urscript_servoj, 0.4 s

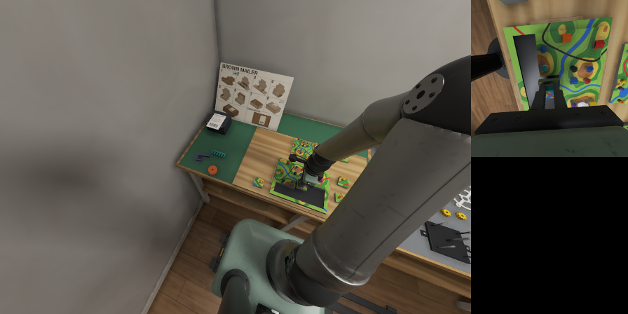R joints 3 22 4 138 -5 21 -84, 379 4 68, 0 -1 -100, 100 0 0, 15. Torso joints 526. Base. Camera -2 176 725, 51 20 -84, 37 -93 0
servoj([0.0464, 0.3821, 0.0686, 2.4003, -0.0878, 0.3617, -1.4724])
rq_move(221)
set_torso([0.526])
set_base([0.000, 0.000, 0.0000])

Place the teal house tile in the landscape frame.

servoj([0.0464, 0.3923, 0.0654, 2.4031, -0.0899, 0.3483, -1.4703])
rq_move(255)
